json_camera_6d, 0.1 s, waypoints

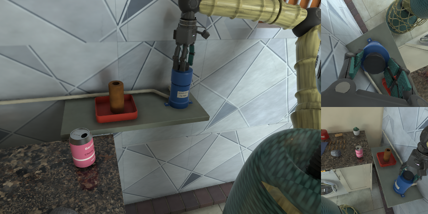R 93 -178 889, -5 84 54, -50 44 -74, 66. Base. Camera 1444, 6 -84 -54
{"arm": {"position": [0.093, -0.178, 0.889], "rotation": [0.865, 0.306, -0.398, -0.500, 0.442, -0.745], "gripper": 0.066}, "base": [0.000, 0.000, 0.000]}

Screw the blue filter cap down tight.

{"arm": {"position": [0.094, -0.178, 0.888], "rotation": [0.995, -0.001, 0.096, 0.082, 0.540, -0.838], "gripper": 0.066}, "base": [0.000, 0.000, 0.000]}
